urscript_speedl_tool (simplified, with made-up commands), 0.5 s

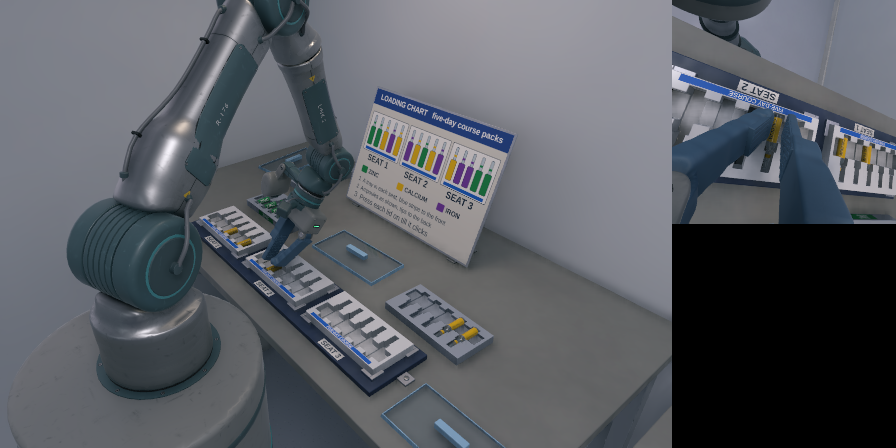R -143 661 962, -51 84 -15, -60 -23 77, 14. Base. Camera 718, 0 52 86, 100 1 0

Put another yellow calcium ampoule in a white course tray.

speedl(in_tool([-0.026, -0.129, -0.077, 0.57, 0.29, -1.03]), a=5)
rq_move(215)
set_base([0.000, 0.000, 0.000])
